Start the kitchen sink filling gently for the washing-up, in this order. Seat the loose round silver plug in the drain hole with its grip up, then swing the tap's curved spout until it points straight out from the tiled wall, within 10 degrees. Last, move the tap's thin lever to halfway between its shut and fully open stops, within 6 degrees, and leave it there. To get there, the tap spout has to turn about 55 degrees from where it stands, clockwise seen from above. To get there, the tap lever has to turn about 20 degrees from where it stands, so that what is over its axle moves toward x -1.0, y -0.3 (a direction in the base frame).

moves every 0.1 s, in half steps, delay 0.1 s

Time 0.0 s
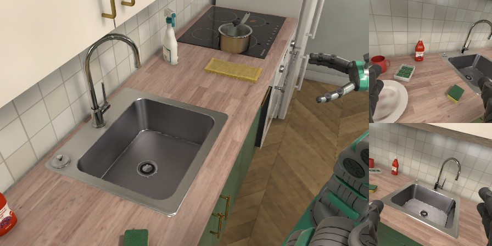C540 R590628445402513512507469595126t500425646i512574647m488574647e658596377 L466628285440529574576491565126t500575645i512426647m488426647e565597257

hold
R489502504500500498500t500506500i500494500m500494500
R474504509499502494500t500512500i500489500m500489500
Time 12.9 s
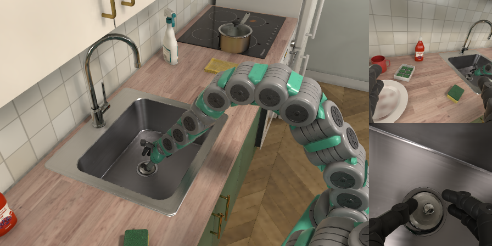C540 R456738473445577533515470594039t500473645i512525646m488532647e522632436 L466628285440529574576491565126t500575645i512426647m488426647e565597257

R511392496492496509500m500497500
R509386504492494511500m500497500
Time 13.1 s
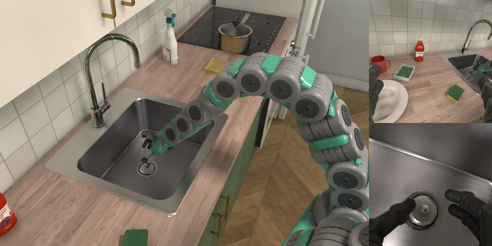C540 R457728473443576531515473595042t500471645i512528646m488532647e528625437 L466628285440529574576491565126t500575645i512426647m488426647e565597257

R512390512490494510500
R511390527490494510500
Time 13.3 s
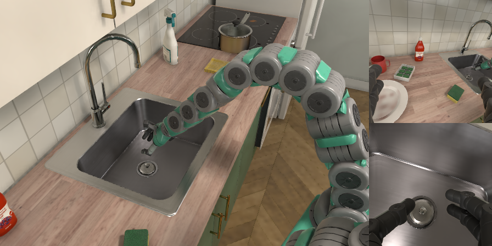C540 R459716473439575527514476596042t500470645i512528646m488530647e535617438 L466628285440529574576491565126t500575645i512426647m488426647e565597257

R510394541491494513500
R512404553491492513500
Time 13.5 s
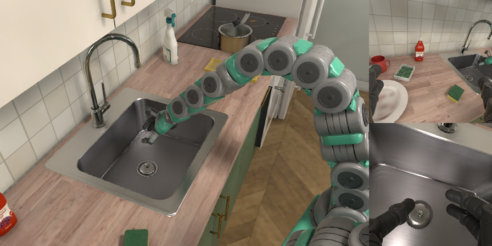C540 R460705476436573524513480597042t500470645i512528646m488530647e544610442 L466628285440529574576491565126t500575645i512426647m488426647e565597257

R512406565489494512500
R512412574489494512500
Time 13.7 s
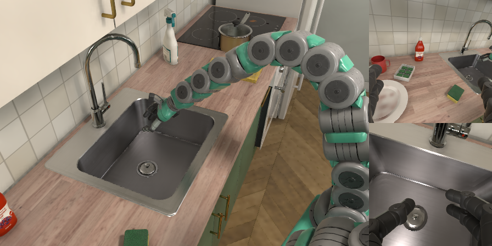C540 R461695481432571520511483598042t500470645i512528646m488529647e552606448 L466628285440529574576491565126t500575645i512426647m488426647e565597257

R512416574491494513500
R512418576491494513500
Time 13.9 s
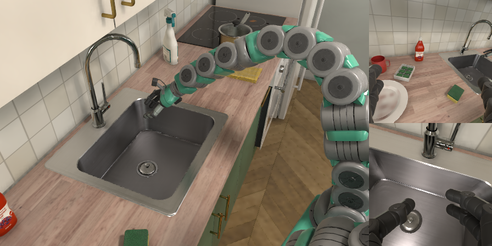C540 R463683491428568515510488599042t500470645i512528646m488529647e562603458 L466628285440529574576491565126t500575645i512426647m488426647e565597257

R512418576492494511500
R512418576492494511500
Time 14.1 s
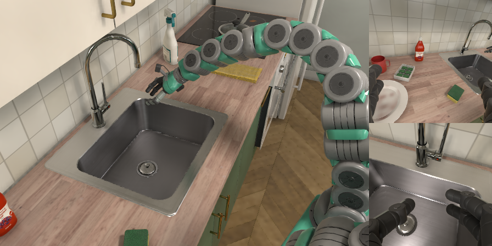C540 R464675499425565512508491599042t500470645i512528646m488529647e567603463 L466628285440529574576491565126t500575645i512426647m488426647e565597257

R510418573491492513500
R508418573491494513500
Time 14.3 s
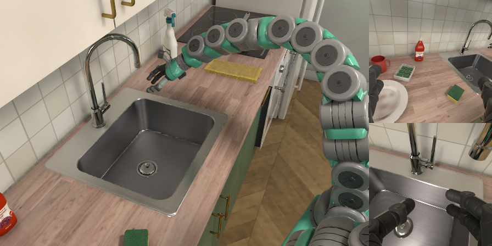C540 R465668505423563509506494600042t500470645i512528646m488529647e568603465 L466628285440529574576491565126t500575645i512426647m488426647e565597257

R501422569491494513500
R483436556494496509500
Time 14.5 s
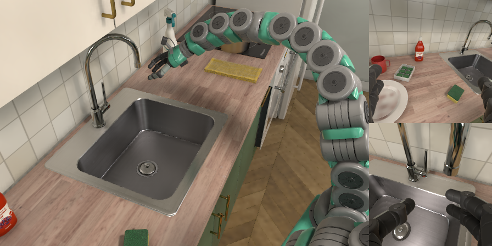C540 R466658514420559504503498600042t500470645i512528646m488529647e570604471 L466628285440529574576491565126t500575645i512426647m488426647e565597257

R467456543497498507500
R451474523
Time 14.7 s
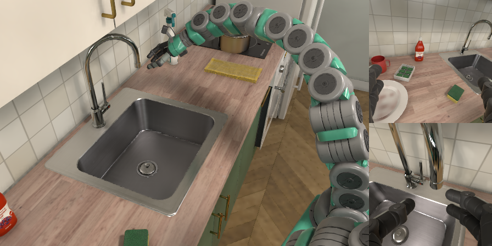C540 R464654518419558503503499600042t500470645i512529646m488529647e568605473 L466628285440529574576491565126t500575645i512426647m488426647e565597257

R444484514499500504500
R449498502
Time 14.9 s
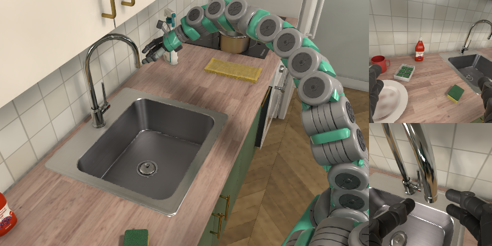C540 R459651520418557502502500600042t500470645i512529646m488529647e562607474 L466628285440529574576491565126t500575645i512426647m488426647e565597257

R461496501e458522494
R478502500
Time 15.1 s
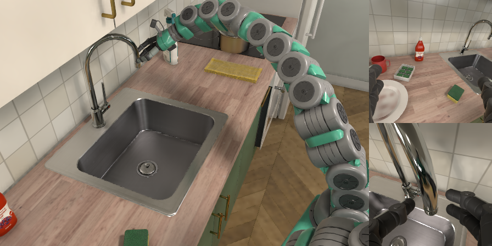C540 R454650520418557502502500600042t500470645i512529646m488529647e556609474 L466628285440529574576491565126t500575645i512426647m488426647e565597257

hold
R500500500500500500500
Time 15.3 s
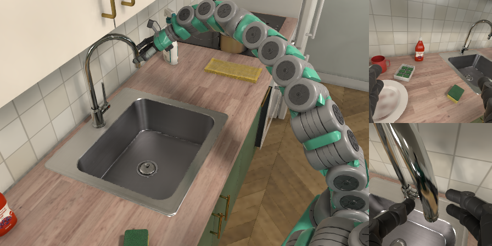C540 R452651520417556502502500600042t500470645i512529646m488529647e553611473 L466628285440529574576491565126t500575645i512426647m488426647e565597257

hold
Rt500502500i500497500m500497500
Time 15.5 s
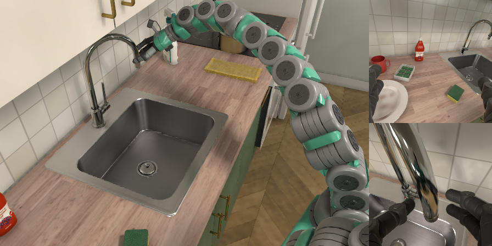C540 R452651520418557502502500600042t500470645i512528646m488529647e553611473 L466628285440529574576491565126t500575645i512426647m488426647e565597257

Rt500508500i500492500m500491500
Rt500512500i500488500m500488500
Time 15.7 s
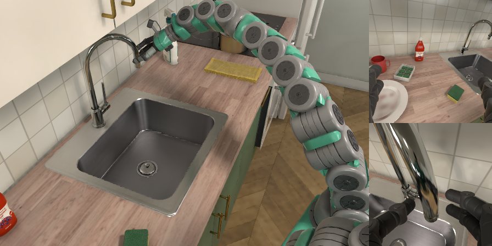C540 R452651520418557502502500600040t500471645i512527646m488528647e553611473 L466628285440529574576491565126t500575645i512426647m488426647e565597257

Rt500512500i500488500m500488500
Rt500503499i500497499m500497499
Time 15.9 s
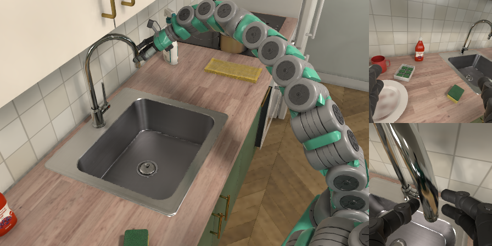C540 R452651520418557502502500600025t500479645i512520647m488521647e553611473 L466628285440529574576491565126t500575645i512426647m488426647e565597257

Rt500509496i500493497m500492497
Rt500516493i500489495m500488495
Rt500520491i500485494m500485494
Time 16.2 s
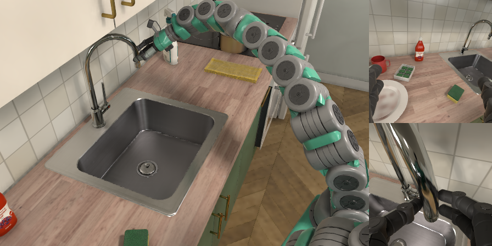C540 R452651520418557502502500600018t500482644i512516645m488517646e553611473 L466628285440529574576491565126t500575645i512426647m488426647e565597257

R502500498t500520491m500485494
R509500485500506500500t500520491i500485494m500484494
R518500469498512498500
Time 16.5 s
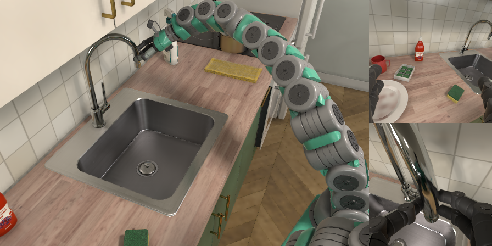C540 R452651520417556502502500600016t500483644i512516645m488517646e554610472 L466628285440529574576491565126t500575645i512426647m488426647e565597257

R524500450499518496500
R526498438499522494500e552450453
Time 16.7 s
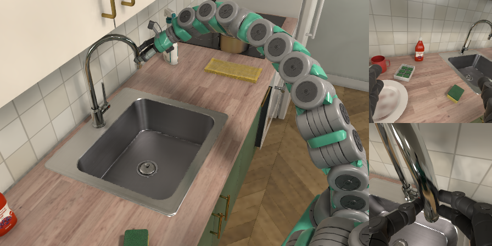C540 R454651516418557506508501600016t500483644i512516645m488517646e559604469 L466628285440529574576491565126t500575645i512426647m488426647e565597257

R523498425499524494500
R516496416499524496500
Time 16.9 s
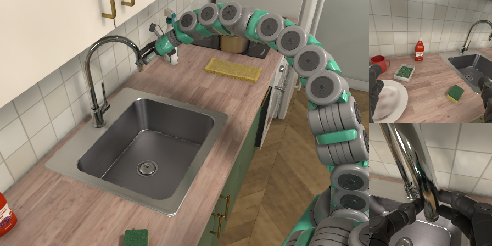C540 R456651511420558511514500599016t500483644i512516645m488516645e562602466 L466628285440529574576491565126t500575645i512426647m488426647e565597257

R513496411499526496500
R505498409499528496500 L500500500
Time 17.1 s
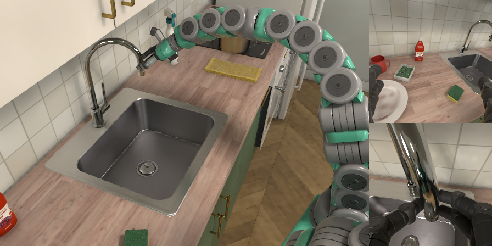C540 R457651504422560518523500597016t500483644i512516645m488516645e565596459 L466628285440529574576491565126t500575645i512426647m488426647e565597257

R496498405499528496500
R488498406499528496500i500486495m500486496 L500500500
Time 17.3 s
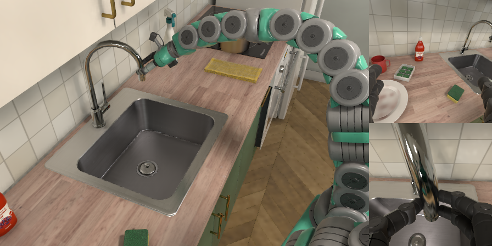C540 R458651495425561526533500594016t500483645i512515645m488516645e563590447 L466628285440529574576491565126t500575645i512426647m488426647e565597257

R480498413500526498500
R480500433500520500500
